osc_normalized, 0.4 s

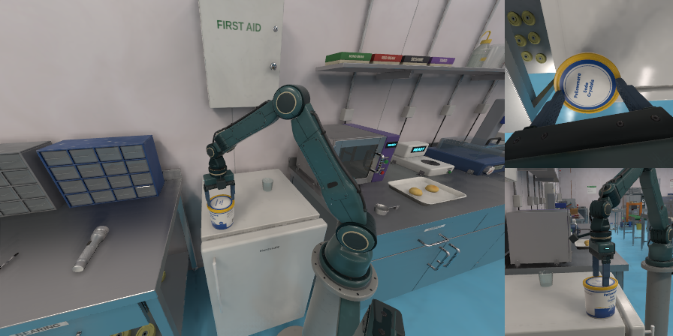R 471 -6 124, 0 0 -100, -57 -82 0, 90. Camera 67 421 548, 46 -77 -44, -86 -51 0

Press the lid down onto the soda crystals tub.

[-0.098, 0.000, 0.455, -0.001, 0.007, 0.000, -0.97]
